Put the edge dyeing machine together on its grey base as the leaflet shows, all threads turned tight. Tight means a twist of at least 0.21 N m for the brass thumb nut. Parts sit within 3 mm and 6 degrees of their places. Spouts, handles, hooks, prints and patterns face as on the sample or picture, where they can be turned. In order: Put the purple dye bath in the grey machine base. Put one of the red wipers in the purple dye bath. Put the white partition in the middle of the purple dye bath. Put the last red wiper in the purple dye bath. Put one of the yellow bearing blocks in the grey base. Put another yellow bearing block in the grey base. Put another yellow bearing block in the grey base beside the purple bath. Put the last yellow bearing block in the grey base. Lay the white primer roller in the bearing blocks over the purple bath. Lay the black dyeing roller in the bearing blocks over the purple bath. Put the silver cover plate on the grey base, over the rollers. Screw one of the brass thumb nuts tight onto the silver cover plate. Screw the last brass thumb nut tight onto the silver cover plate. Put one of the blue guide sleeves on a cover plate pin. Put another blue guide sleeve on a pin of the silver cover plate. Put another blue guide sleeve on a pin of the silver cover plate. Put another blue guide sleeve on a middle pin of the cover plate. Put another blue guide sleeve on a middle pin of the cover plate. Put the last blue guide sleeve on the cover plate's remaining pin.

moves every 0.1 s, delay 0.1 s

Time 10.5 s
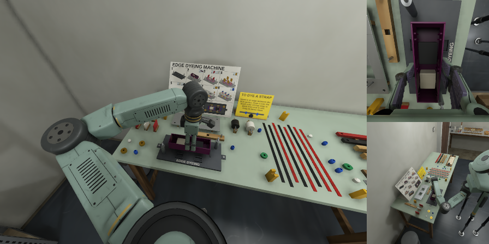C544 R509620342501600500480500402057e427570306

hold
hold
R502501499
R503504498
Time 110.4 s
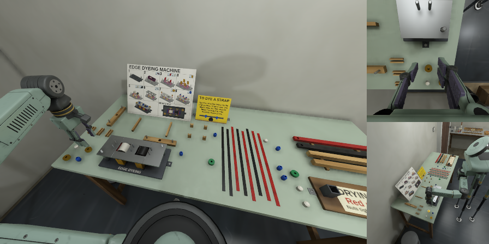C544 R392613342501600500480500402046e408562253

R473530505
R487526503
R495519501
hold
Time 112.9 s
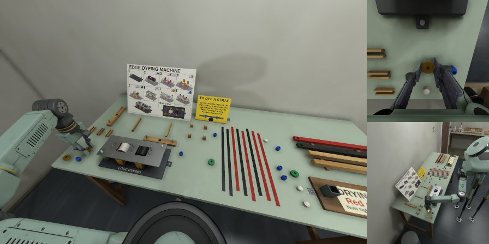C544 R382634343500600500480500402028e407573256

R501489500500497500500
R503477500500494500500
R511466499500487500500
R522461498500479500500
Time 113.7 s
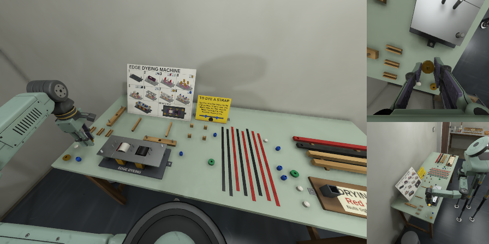C544 R396614342499600500518501402028e408562253

R550482497500474499500
R553483497500473499500
R553485496500474499500
R552486496500474499500
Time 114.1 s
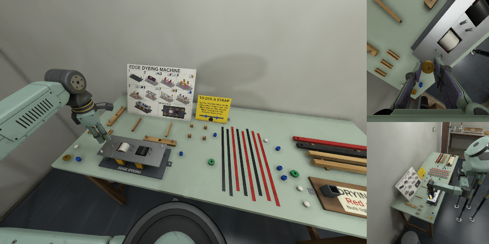C544 R417606341499600501554501416028e410554251

R551487497500474499500
R552486497499474499500e504491512
R553486497500474499500e503496516
R553487498500474499500e502498518
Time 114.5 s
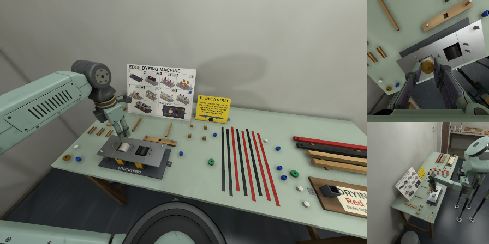C544 R439600339499600500582501442028e413546253

R552488497500474499500e504494520
R552490497500474499500e504497524
R551496497500475499500e505497525
R544504497500477499500e503505526
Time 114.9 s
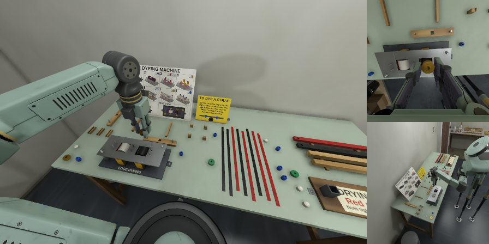C544 R462595337499600500597501478028e414544261

R530511498500482499500e502507520
R515515500500488499500e500505510
R505514500
R501511500500498500500
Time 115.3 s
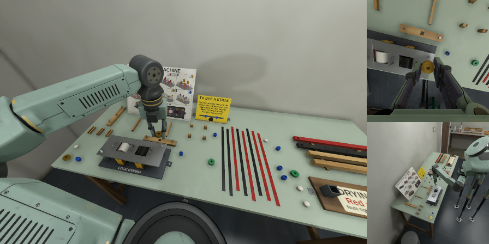C544 R476598336500600500600500504028e415546269

R500506500
R500502500
hold
hold
R500509500
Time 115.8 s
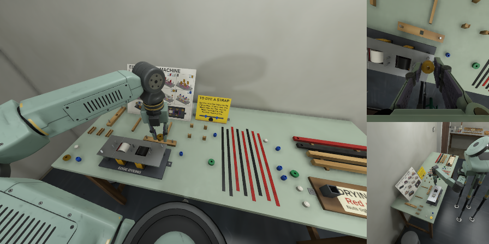C544 R476602336500600500600500506028e415547270

R500518499
R500520500
R500517500
R500513500
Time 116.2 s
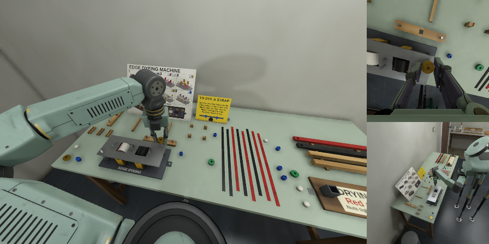C544 R476608336500600500600500506028e414549270

R500510500
R500505500
hold
hold
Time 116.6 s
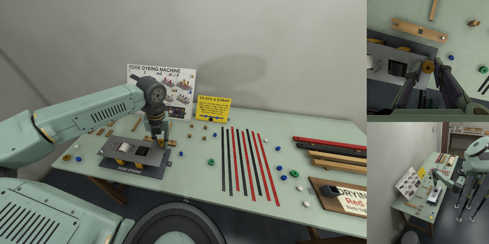C544 R476612336500600500600500506028e414551271

R500504500
R500507500
R500506500
hold
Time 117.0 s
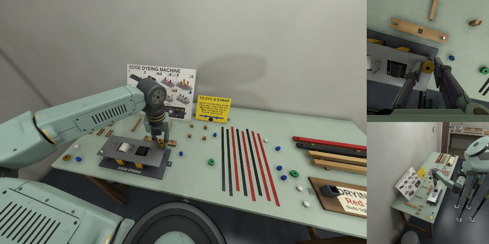C544 R476614336500600500600500506028e414551271

hold
R500500500500521500500
R500500500500542500500
R500499500500551500500
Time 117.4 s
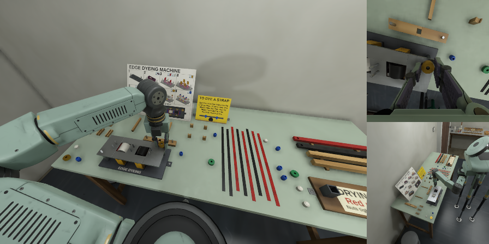C544 R476614336500600500600500495028e413553271

R500499500500551500500
R500499500500551500500
R500499500500552500500
R500499500500552500500
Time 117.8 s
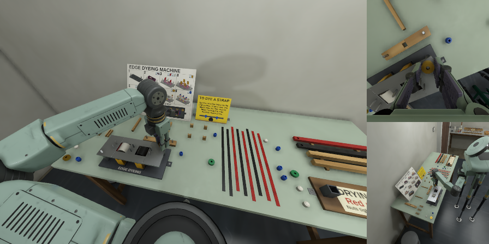C544 R476614336500600500569500428028e412560273

R500499500500552500500
R500499500500551500500e499508502
R500499499500551500500e500499499
R500499499500551500500
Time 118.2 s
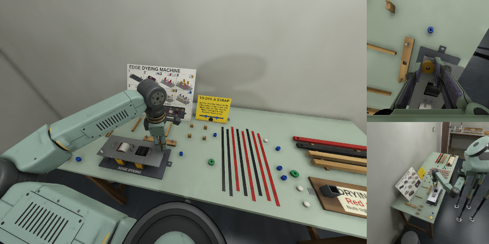C544 R476614336500600500500500400028e411566275

R500499499500551500500e500499499
R500499499500552500500e500496498
R500499499500551500500
R500499499500552500500e500501500
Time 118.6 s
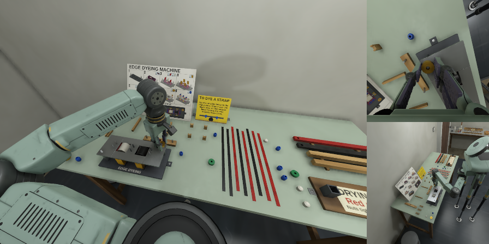C544 R476614336500600500431500427028e411566274

R500499499500551500500e501495499
R500499499500552500500
R500499499500551500500
R500499499500552500500
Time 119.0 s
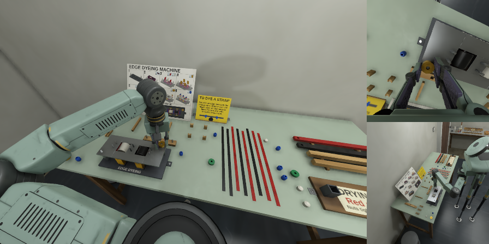C544 R476614336500600500400500495028e411567275

R500499499500548500500
R500499499500530500500
hold
hold
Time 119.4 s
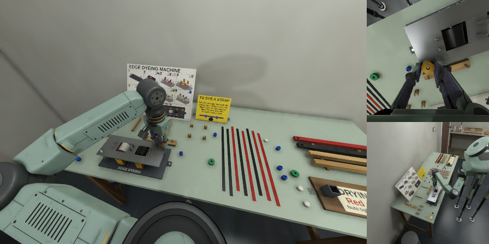C544 R476614336500600500417500556028e411573276

R500499499500500500500
hold
R500500499500500500510
R500500499500500500509
hold
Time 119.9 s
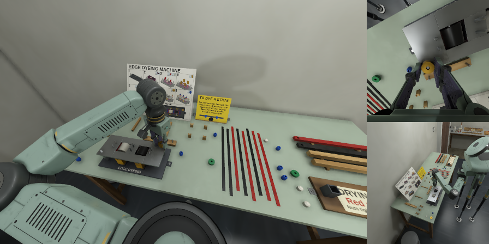C544 R476614336500600500418500557030e411573277

hold
R500500500500496500500
R500500500500477500500
R501500501500457500500
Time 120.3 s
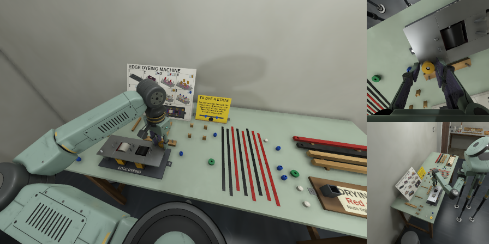C544 R476614336500600500417500556037e411573276

R501500501500447500500e501481496
R500500501500447500500
R499500500500445500500
R500500500500445500500
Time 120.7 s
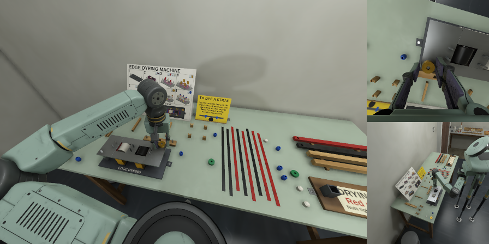C544 R476614336500600500401500489037e411566275

R500499500500446500500
R500499500500446500500
R500500500500446499500
R500500500501446500500
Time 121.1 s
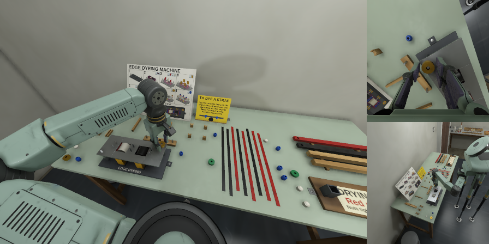C544 R476614336500600500440500420037e412558273

R499500500500446500500e506477494
R499500500500446500500e503488496
R499500500500446500500e501497499
R500500500500446500500e500497498
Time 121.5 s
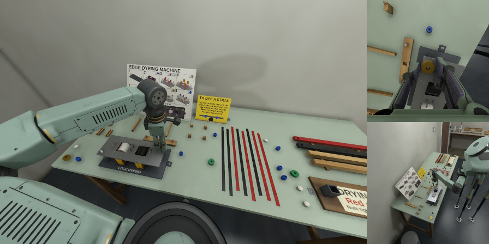C544 R476614336500600500515500401037e414551271

R500500500500446500500e499501499
R500500500501445500500
R500500500501445500500e499502500
R500499499500446500500e499500499
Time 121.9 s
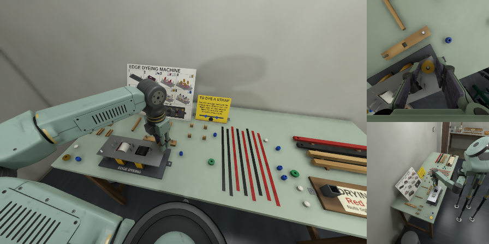C544 R476614336500600500582500443037e414549270

R500500500500446500500e500501501
R500500500500445500500e500500500
R500500500500445500500e499504501
R500500500500445500500e499501500
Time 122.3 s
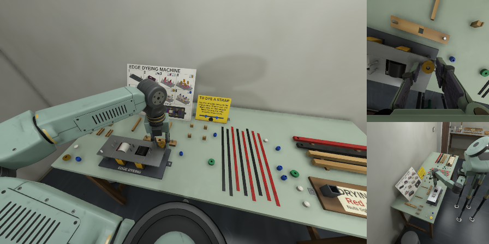C544 R476614336500600500598500519037e414550270

R501500500500446500500e500497499
R501500500500445500500e500500501
R500500499500446500500
R500500500500449500500e499503500
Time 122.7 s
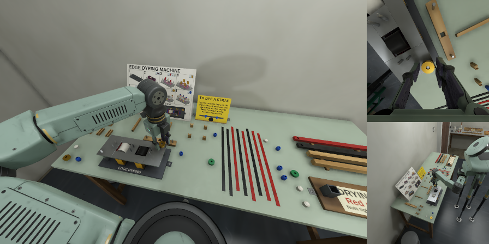C544 R476614336500600500554500584037e414550271

R500500500500469500500
R500500500500489500500e498507502
R500500500500498500500
R500500500500500500463
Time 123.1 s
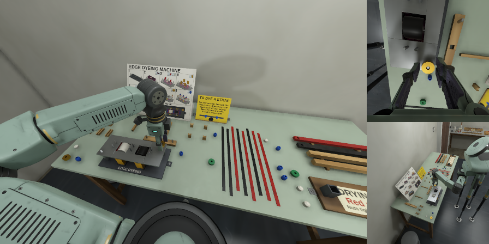C544 R476614336500600500508500600037e414551271

hold
hold
hold
hold
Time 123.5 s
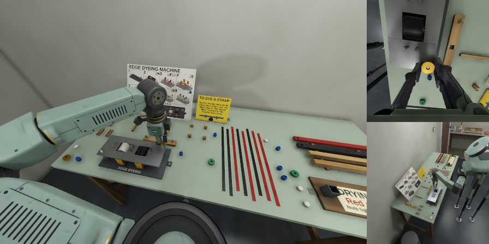C544 R476614336500600500508500600028e414552271

hold
R500500499500504500500
R500500499500523500500
R500500499500543500500
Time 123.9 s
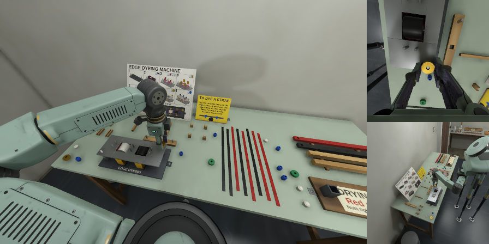C544 R476614336500600500510500599028e413552271

R500500500500554500500
R500500500500557500500
R500500500500555500500e496523506
R500500500500555500500
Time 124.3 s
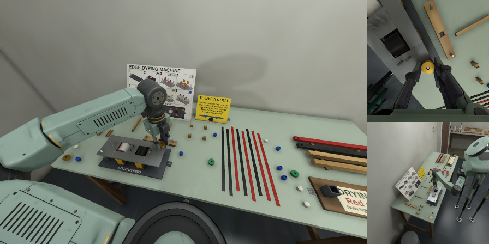C544 R476614336500600500573500569028e412559273

R500500500500555500500
R500500500500556500500
R500500500500556500500e500501500
R500500500500555500500
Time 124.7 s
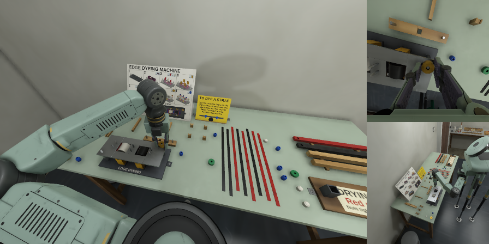C544 R476614336500600500600500494028e411567275

R500500500500555500500e501495499
R500500500500555500500e501495499
R500500500500556500500
R500500500500555500500e500502501
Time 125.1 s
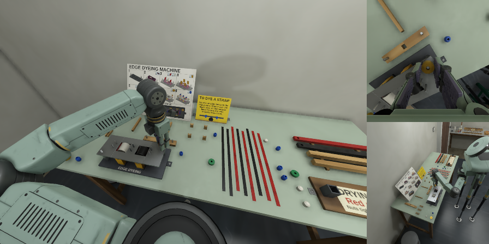C544 R476614336500600500564500423028e411566274

R500500500500556500500e501496500
R500500500500555501500
R500500500500556500500e500497499
R500500500500556500500
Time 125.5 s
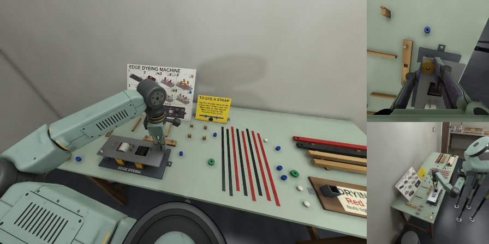C544 R476614336500600500488500401028e411567275

R500500500500556500500e500505502
R500500500500555500500e501497500
R500500500500555500500e500497499
R500500500500555500500e500502501
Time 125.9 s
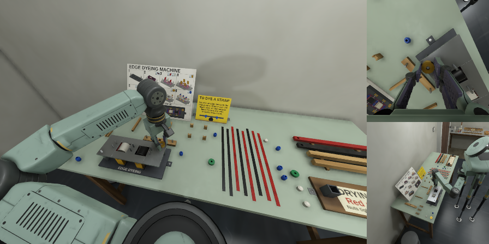C544 R476614336500600500419500442028e411566275

R500500500500555500500e500497499
R500500500500554500500
R500500500500555500500
R500500500500552500500
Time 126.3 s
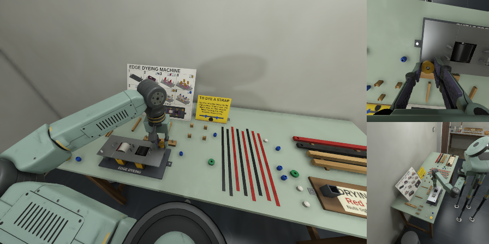C544 R476614336500600500402500518028e411567275

R500500500500532500500
R501500500500512500500
hold
hold
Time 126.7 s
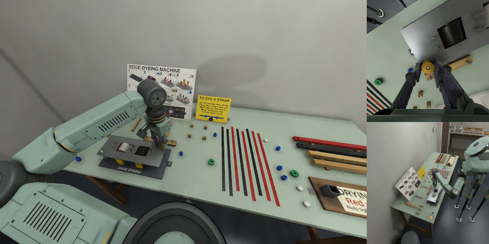C544 R476614336500600500422500563028e411571277

R500500500500500500510
R500500500500500500509
hold
hold
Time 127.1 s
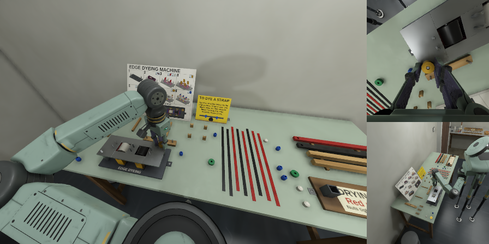C544 R476614336500600500423500563032e411571277

R500500500500496500500
R500500500500477500500e500491497
R500500500500457500500
R500500500500446500500
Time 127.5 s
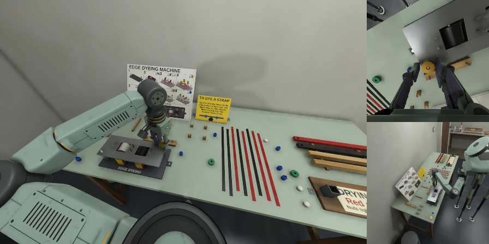C544 R476614336500600500415500552037e411570276

R500500500500444500500
R500500500500445500500
R500500500501444500500
R500500500501445500500e504477493
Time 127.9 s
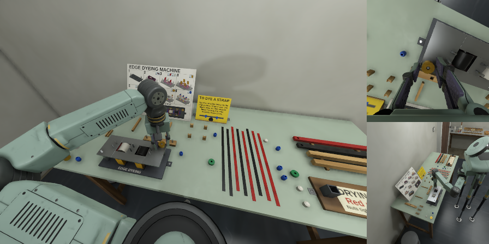C544 R476614336500600500403500474037e411562274

R500500500500445500500
R499499500500445499500
R499500500500443499500
R500500500500446500500e503490498
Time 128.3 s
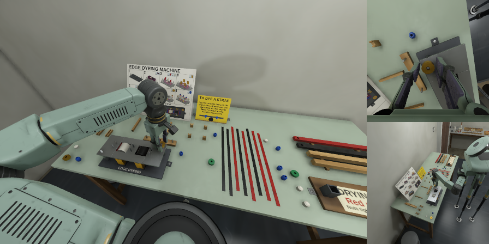C544 R476614336500600500454500411037e413553271

R500500501500445500500e501497500
R500500500500445500500e499503501
R500500500500444500500e499502500
R500500500500444500500e501497499
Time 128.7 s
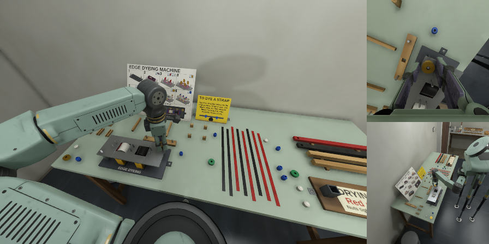C544 R476614336500600500532500405037e414551271

R500500500500445500500e500499499
R500500499500444500500e500500499
R500500499500444500500e499504501
R500500500500444500500e500498499
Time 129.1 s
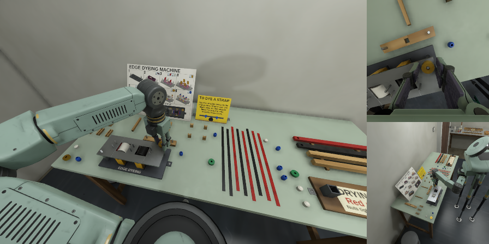C544 R476614336500600500591500459037e414550271

R500500500500444500500e499502500
R500500500500445500500e501498500
R500500500500445500500e500499500
R500500500500444500500e500499500
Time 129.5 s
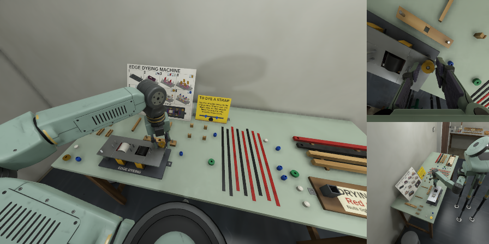C544 R476614336500600500592500539037e414550270

R500500500500445500500e499504501
R500500500500445500500e500501500
R500500500500445500500
R500500499500444500500e501497499
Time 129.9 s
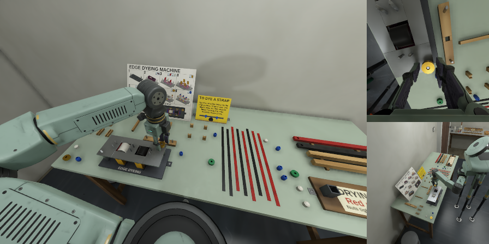C544 R476614336500600500534500594037e414551270

R500500500500448500500e500501501
R500500501500467500500
hold
R501500499500498500500
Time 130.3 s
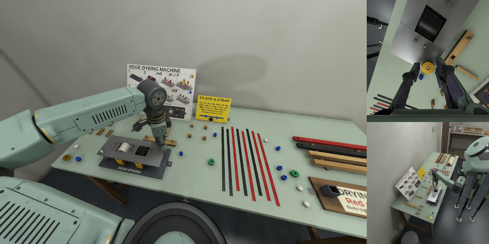C544 R476614336500600500466500594037e415549270

R500500500500500500463
R500500500
hold
hold
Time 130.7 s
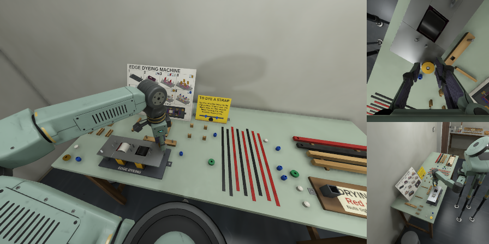C544 R476614336500600500464500593033e415548270

hold
hold
hold
hold
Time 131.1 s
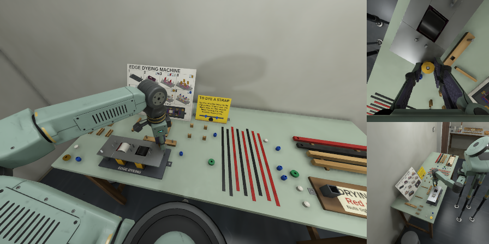C544 R476614336500600500464500593028e415548270

R500500500500504499500
R500500500500523500500
R500500500500543500500
R500500500500553500500e494524506
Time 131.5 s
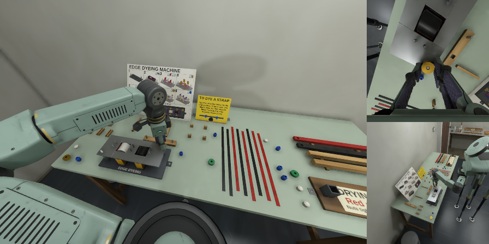C544 R476614336500600500478500597028e414550270

R500500500500555500500
R500500500500556500500
R500500500500555500500
R500500500499556500500
